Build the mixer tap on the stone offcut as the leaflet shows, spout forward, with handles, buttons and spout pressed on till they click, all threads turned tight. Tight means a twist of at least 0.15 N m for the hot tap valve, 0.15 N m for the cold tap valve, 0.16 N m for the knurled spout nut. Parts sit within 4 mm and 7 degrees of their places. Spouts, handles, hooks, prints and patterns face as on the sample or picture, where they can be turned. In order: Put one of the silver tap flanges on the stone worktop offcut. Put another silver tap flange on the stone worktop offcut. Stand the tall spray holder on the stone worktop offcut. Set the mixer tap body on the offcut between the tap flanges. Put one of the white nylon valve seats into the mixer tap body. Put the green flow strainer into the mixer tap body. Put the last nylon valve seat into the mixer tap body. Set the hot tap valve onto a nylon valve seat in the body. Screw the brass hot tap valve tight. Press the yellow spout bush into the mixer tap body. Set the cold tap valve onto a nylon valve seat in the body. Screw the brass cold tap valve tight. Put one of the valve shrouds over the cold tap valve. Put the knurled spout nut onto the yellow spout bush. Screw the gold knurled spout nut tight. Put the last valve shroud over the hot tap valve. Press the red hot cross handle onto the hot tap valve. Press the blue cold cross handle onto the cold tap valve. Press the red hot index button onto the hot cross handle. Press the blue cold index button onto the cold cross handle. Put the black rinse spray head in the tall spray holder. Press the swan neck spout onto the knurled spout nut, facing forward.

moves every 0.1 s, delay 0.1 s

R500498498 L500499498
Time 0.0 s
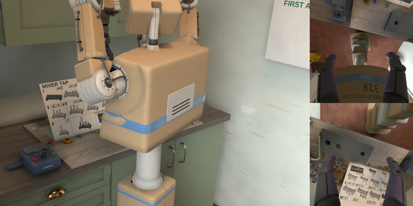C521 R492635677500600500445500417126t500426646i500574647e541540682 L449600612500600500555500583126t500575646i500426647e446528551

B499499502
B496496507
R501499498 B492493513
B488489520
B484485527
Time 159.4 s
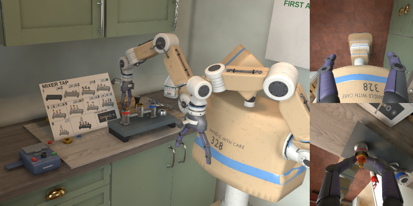C521 R471672688500600500547500588019t500482644i500517645e518579653 L541648529500600500434500575126t500575646i500426647e600575510

R501498500500553500500
R501498500500553500500
R501498500500553500500
R501498500500553500500
R502498500500554500500
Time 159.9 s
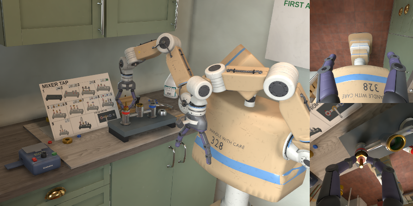C521 R471672688500600500600500509019t500482644i500517645e521581658 L541648529500600500434500575126t500575646i500426647e600575510

R502498499500554501500
R501498499500554501500
R501498500499552500500
R501498500499553500500
R501498500500554500500
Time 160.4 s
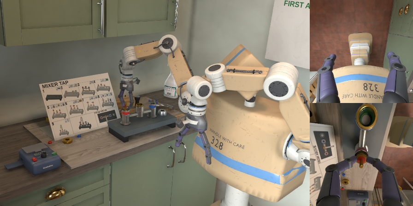C521 R471673688499600500561500421019t500482644i500517645e523585664 L541648529500600500434500575126t500575646i500426647e600575510

R502498500500553500500
R502498499500553500500
R502498499500555500500
R502498500500553500500
R502498500500553500500e496507504
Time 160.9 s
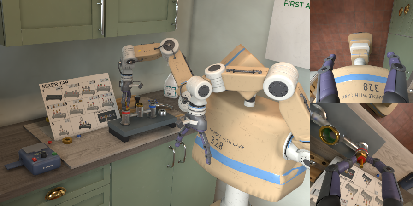C521 R471673688500600500464500407019t500482644i500517645e524591670 L541648529500600500434500575126t500575646i500426647e600575510

R502498499500554500500e497504502
R502498500500554500500e497502500
R502498500499554501500e497500499
R502498500500553501500e498499498
R502498500500553500500
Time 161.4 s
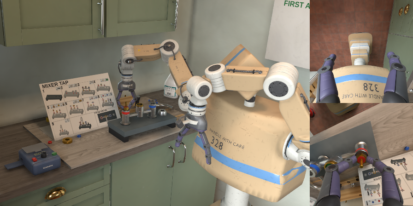C521 R471673688500600500402500480019t500482644i500517645e524592671 L541648528500600500434500575126t500575646i500426647e600575510

R502497500500549500500t500523489i500465481e496501499
R502497500500531500500t500508497i500487495
R502497499500512500500t500499500i500501500
Rt500497500i500503500
Rt500496500i500503500
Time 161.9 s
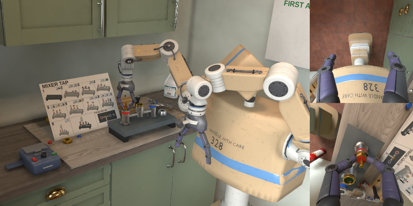C521 R471672688500600500411500546021t500481645i500519646e524592671 L541648528500600500434500575126t500575646i500426647e600575510

hold
Rt500499500
hold
R502499500500496501500t500499500i500502500
R502498500500477501500t500498501i500503501
